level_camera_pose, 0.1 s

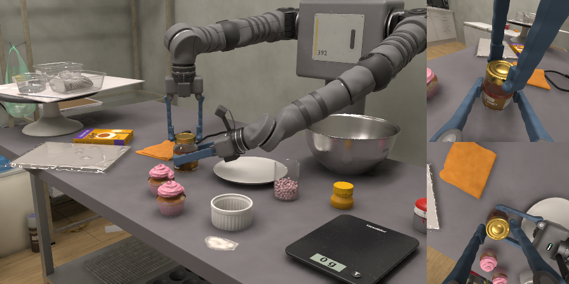R -78 360 1214, 0 100 1, 100 0 7, 58. L -79 422 1214, -86 37 35, 38 0 93, 66. Camera 463, 0 30 95, 100 0 0
R480590553500600501600500507058 L480605553414537535538500593066

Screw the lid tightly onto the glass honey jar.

R480590553500600500599501486040 L480605554413537534536500593045
